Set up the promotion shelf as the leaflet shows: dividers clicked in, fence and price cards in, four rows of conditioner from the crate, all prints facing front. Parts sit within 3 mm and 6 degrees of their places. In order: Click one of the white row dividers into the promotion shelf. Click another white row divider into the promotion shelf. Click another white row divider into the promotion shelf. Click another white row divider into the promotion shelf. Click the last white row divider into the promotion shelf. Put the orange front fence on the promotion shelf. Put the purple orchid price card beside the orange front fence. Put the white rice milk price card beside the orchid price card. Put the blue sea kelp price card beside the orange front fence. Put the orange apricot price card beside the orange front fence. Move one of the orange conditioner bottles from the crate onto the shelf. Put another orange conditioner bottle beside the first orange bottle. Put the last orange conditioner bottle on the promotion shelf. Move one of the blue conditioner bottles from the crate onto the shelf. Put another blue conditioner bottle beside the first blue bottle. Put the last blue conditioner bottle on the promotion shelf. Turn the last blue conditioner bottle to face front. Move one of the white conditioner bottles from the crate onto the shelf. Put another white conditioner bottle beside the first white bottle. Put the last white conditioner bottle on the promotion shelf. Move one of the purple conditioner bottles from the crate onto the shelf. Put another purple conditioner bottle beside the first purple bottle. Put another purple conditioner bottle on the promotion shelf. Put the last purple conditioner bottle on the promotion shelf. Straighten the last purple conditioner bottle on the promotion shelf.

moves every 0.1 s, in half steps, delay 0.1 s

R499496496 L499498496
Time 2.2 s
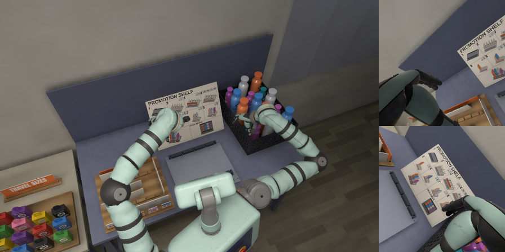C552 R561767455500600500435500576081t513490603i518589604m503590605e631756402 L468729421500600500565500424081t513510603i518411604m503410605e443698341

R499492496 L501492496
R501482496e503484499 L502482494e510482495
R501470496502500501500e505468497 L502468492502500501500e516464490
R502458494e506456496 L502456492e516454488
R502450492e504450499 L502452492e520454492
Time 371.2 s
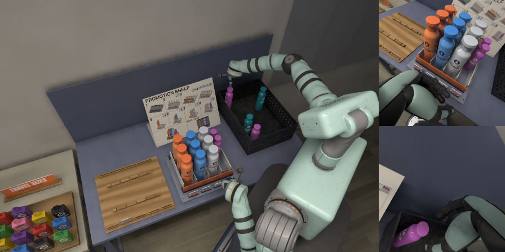C552 R556775545501600499506501600043t513512604i520567605m506567606e609695484 L548779392560561552579445473013t513473604i520448606m506448605e560774298

R506546519503434503500
R502528507501444503500
R500510500501456503500
R499500497501470503500
R499498496501482503500
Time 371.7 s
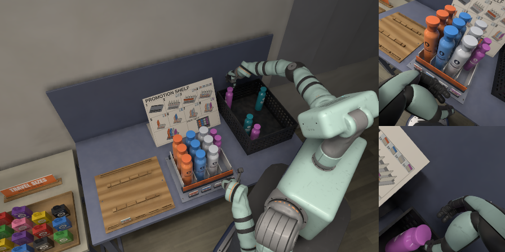C552 R558785551501600500452501588043t513512604i520567605m506567606e615706485 L548779392560561552579445473013t513473604i520448606m506448605e560774298

hold
R501496496
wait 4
R499496496
hold
R499496496500498500500
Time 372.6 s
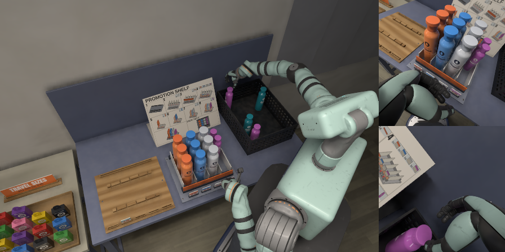C552 R558785551500600500445500584043t513512604i520567605m506567606e617707485 L548779392560561552579445473013t513473604i520448606m506448605e560774298

hold
hold
R500504494
R501512492
R500524494
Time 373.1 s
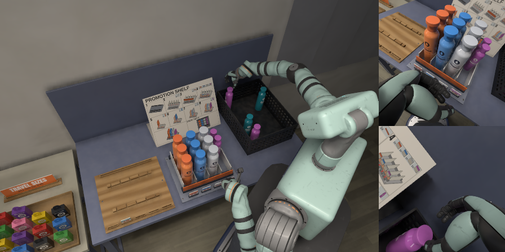C552 R557786550500600500445500583043t513512604i520567605m506567606e617707485 L548779392560561552579445473013t513473604i520448606m506448605e560774298

R499532496
R501530496
R501522496
R501510496
hold
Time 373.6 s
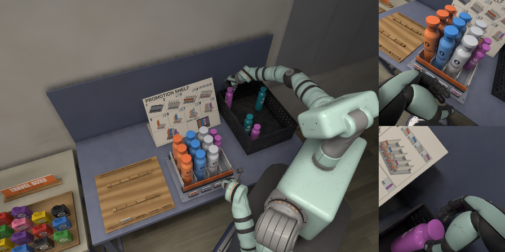C552 R558794550500600500445500583043t513512604i520567605m506567606e614714483 L548779392560561552579445473013t513473604i520448606m506448605e560774298

R501496498
hold
hold
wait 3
R501494498
hold
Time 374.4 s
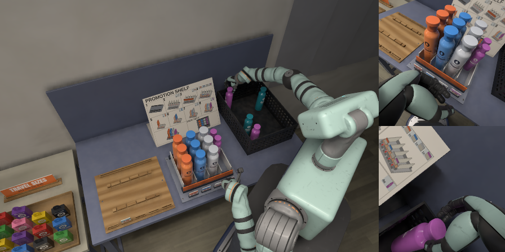C552 R557795550500600500445500583043t513512604i520567605m506567606e614715483 L548779392560561552579445473013t513473604i520448606m506448605e560774298

hold
hold
Rt500506500i500495500m500495500
hold
Rm500495500
Rt500504500i500495500m500494500
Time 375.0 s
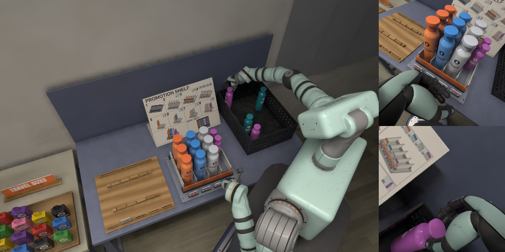C552 R557794550500600500445500583034t513516604i520563605m506563606e613715483 L548779392560561552579445473013t513473604i520448606m506448605e560774298

Rt500504500i500495500m500494500
Rt500499500m500497500
Rt500501500i499500500
Rt501510498i499497499m499495498
Rt502521495i499493498m499491496
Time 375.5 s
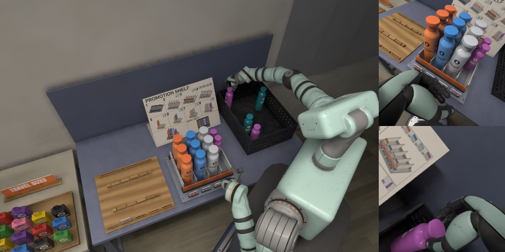C552 R557794550500600500445500583031t513516605i520560605m506560606e613714483 L548779392560561552579445473013t513473604i520448606m506448605e560774298

Rt502526492i499489497m499488495
R501488496500504500500
R501476498500510500500i498488497m500487495
R499454497500520500500
R497428495500534500500
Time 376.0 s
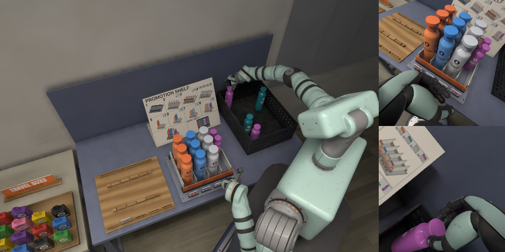C552 R558792550500600500450500586027t513519604i520559605m505559605e614712484 L548779392560561552579445473013t513473604i520448606m506448605e560774298

R500402494500548500500
R502386494500562500500
R502386488500570500500
R500400473499572497500
R500426449499574497500
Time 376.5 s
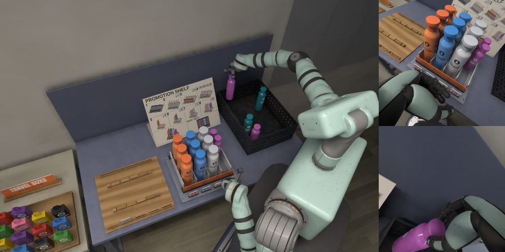C552 R558765549499600500501500600027t513519604i520559605m505559605e613692485 L548779392560561552579445473013t513473604i520448606m506448605e560774298

R499454424499576497500
R500474403499574497500
R500486384499574497500
R501492374498576499500
R499494372498576499500
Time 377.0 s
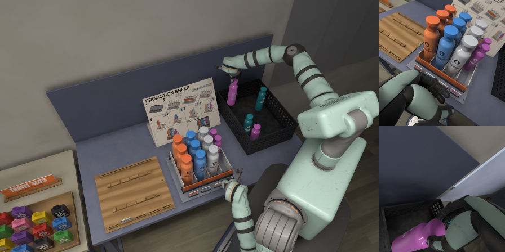C552 R558757525499600501567500575027t513519604i520559605m505559605e606680482 L548779392560561552579445473013t513473604i520448606m506448605e560774298

R499496372497574497500
R499498374497574497500
R499496374496576499500t500524492m499488496
R501496372496576499500
R501498372496574499500
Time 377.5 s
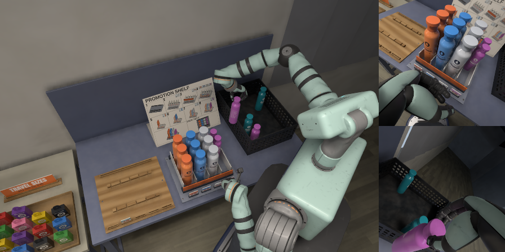C552 R558757491499600502599501512027t512519604i520559605m505559605e599679479 L548779392560561552579445473013t513473604i520448606m506448605e560774298

R501496372496574501500
R498498377496576501500
R492502382496576501500
R476514398496574501500
R454530420494576500500
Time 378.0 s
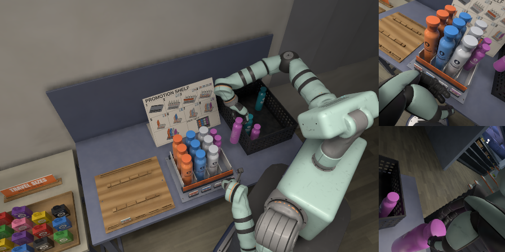C552 R557758461499600502587502450027t511520604i520559605m504559605e601689482 L548779392560561552579445473013t513473604i520448606m506448605e560774298

R436544444496576501500
R428550468497576501500
R438546484497576503500
R459534491497574503500
R478520495499574504500
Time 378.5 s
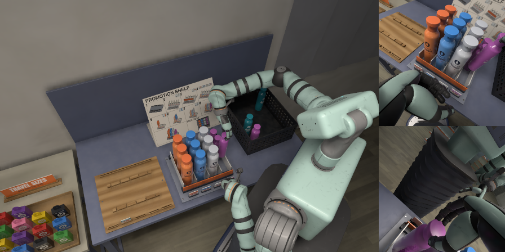C552 R540771448501600501526500403026t511520604i520558605m504559605e599708480 L548779392560561552579445473013t513473604i520448606m506448605e560774298

R493506496499576504500
R499496496499574504500t504523493i499489497m500487495
R501494498499572502500
R501496498499566502500
R499496497499556502500
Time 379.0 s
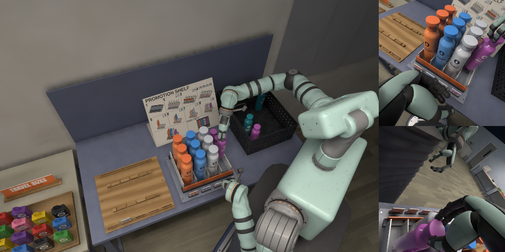C552 R538773448501600501458501409026t512520604i520558605m504559605e613715483 L549779392560561552579445473013t513473604i520448606m506448605e560774298

R499496497499540502500
R501496496499524502500
R499494496499514502500
hold
R501496498
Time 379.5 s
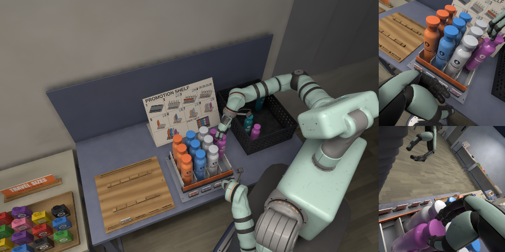C552 R538773448500600500434500425026t512520604i520558605m504559605e621716484 L548779392560561552579445473013t513473604i520448606m506448605e560774298

hold
hold
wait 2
R503496497
R503498497
hold
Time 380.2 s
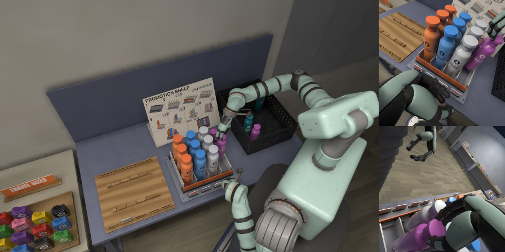C552 R538773448500600500434500425026t512520604i520558605m504559605e621716484 L548779392560561552579445473013t513473604i520448606m506448605e560774298

hold
hold
R501496498500504500500
R501500498500506500500
R501514496500506500500
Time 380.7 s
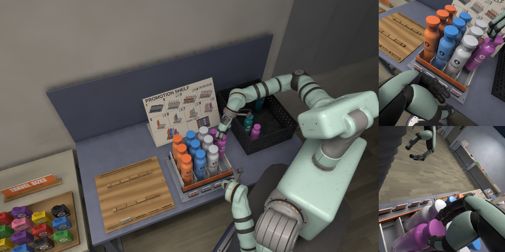C552 R538774448500600500433500426026t512520604i520558605m504559605e621717483 L548779392560561552579445473013t513473604i520448606m506448605e560774298

R501530496500506500500
R501542498500506500500
R501548498
R501546498502502501500
R501542496
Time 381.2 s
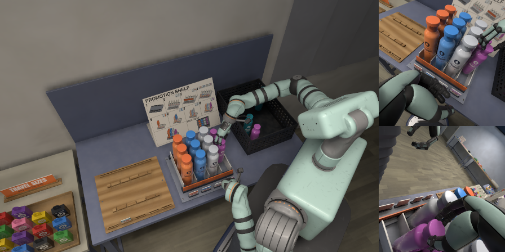C552 R538785448501600499429500429026t512520604i520558605m504559605e621722482 L548779392560561552579445473013t513473604i520448606m506448605e560774298

R503530499
R501518498
R501508498
R501502496
hold
